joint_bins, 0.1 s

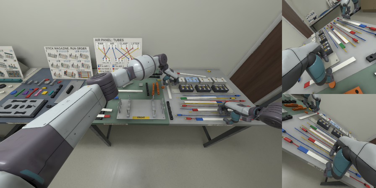R joints 90 100 -95 122 50 -33 44, 500 -536 877, -1 0 -100, 100 -1 -1, 15, tips 24 32 133, 26 81 134, 8 54 91. L joints 94 0 -77 50 95 -61 -50, 808 -252 877, 0 -1 -100, 1 100 -1, 15, tips 24 -33 134, 26 -83 135, 8 -54 93. Torso joints 477. Base. Head 0 48. Camera 196 0 1437, 67 0 -74, 0 -100 0

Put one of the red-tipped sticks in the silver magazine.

127 125 126 125 124 130 131 32 127 128 128 128 129 129 128 128 128 127 127 129 124 128 128 125 32 128 128 128 128 128 128 128 128 128 128 128 128 128 128 128
